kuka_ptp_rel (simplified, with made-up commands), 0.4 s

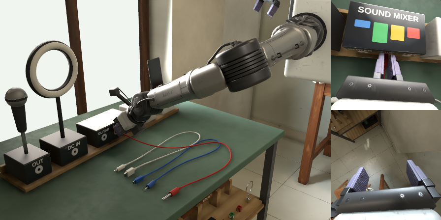R joints 37 112 -23 121 124 -71 138, 349 -446 358, 32 31 -90, 85 -51 13, 94. L joints 100 88 -129 99 77 -16 -169, 485 562 59, 70 -11 -70, -15 -99 0, 12. Torso joints 254. Base. Camera -155 1317 529, 49 -79 -38, -85 -53 0

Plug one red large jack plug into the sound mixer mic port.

R: PTP_REL {A1 -0.33, A2 0.15, A3 0.35, A4 0.03, A5 0.21, A6 0.11, A7 0.04}
L: PTP_REL {A1 6.71, A2 -0.41, A3 -7.21, A4 3.55, A5 -32.02, A6 -4.53, A7 24.99}
L: GRIP(0.4)
SET_torso({t1 -1.2})
